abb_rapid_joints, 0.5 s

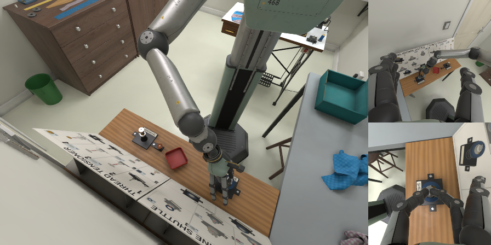R joints 54 35 -75 79 -49 -3 140, 589 -76 98, 16 55 -82, 94 -34 -5, 0, tips 0 -10 145, 23 92 138, 0 8 146, -23 92 137. L joints 102 54 -50 142 -69 3 -129, 432 37 636, 52 -69 -50, -78 -63 5, 126, tips 0 76 145, 23 -74 147, 0 -74 147, -23 -74 147. Torso joints 902. Base. Camera 810 -239 756, -55 -6 -83, -17 98 4
T_ROB_R: MoveAbsJ [54.2,35.3,-75.2,78.5,-49.4,-3.1,139.7], vmax, fine, tool0;
T_ROB_R: g_MoveTo 0.3;
T_ROB_R: Set_thumb [0.0,-10.3,145.0];
T_ROB_R: Set_index [23.0,91.5,138.2];
T_ROB_R: Set_middle [0.0,7.6,145.9];
T_ROB_R: Set_ring [-23.0,91.6,137.3];
T_ROB_L: MoveAbsJ [102.4,54.3,-50.0,142.2,-68.6,3.3,-128.6], vmax, fine, tool0;
T_ROB_L: g_MoveTo 126.1;
T_ROB_L: Set_thumb [0.0,75.7,144.9];
T_ROB_L: Set_index [23.0,-74.1,146.5];
T_ROB_L: Set_middle [0.0,-74.1,146.5];
T_ROB_L: Set_ring [-23.0,-74.1,146.5];
Set_torso [902.1];
Set_base [0.0,0.0,0.0];

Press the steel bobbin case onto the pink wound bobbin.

T_ROB_R: MoveAbsJ [53.0,34.4,-75.6,76.4,-48.0,-2.7,137.9], vmax, fine, tool0;
T_ROB_R: g_MoveTo 0.0;
T_ROB_R: Set_thumb [0.0,-6.5,143.8];
T_ROB_R: Set_index [23.0,96.1,134.2];
T_ROB_R: Set_middle [0.0,3.8,144.5];
T_ROB_R: Set_ring [-23.0,91.6,137.2];
Set_base [0.1,-0.2,0.0];
